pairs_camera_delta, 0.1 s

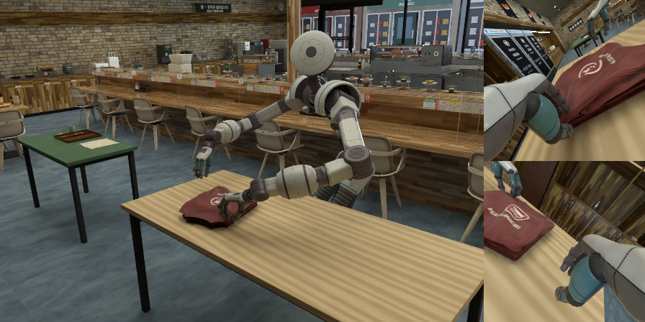R -231 84 2433, -5 99 15, -52 11 -85, 36, tips 21 29 153, 30 86 154, 6 86 155. L -57 267 1969, -23 86 45, 83 42 -38, 29, tips 21 -33 153, 30 -83 154, 6 -83 154. Base. Camera 909, -4 -95 -30

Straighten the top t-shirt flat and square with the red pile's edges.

R: position x=+0 y=+0 z=+0 grip=-1 thumb thumb_x=+0 thumb_y=+1 thumb_z=+0 index index_x=+0 index_y=+0 index_z=+0 middle middle_x=+0 middle_y=+0 middle_z=+0 | L: position x=+3 y=+1 z=+0 rotation rx=-0.5 ry=+0.3 rz=-0.8 grip=-1 thumb thumb_x=+0 thumb_y=+0 thumb_z=+0 index index_x=+0 index_y=+0 index_z=+0 middle middle_x=+0 middle_y=+0 middle_z=+0 | base forward=+0 left=+0 turn_left=+0.0
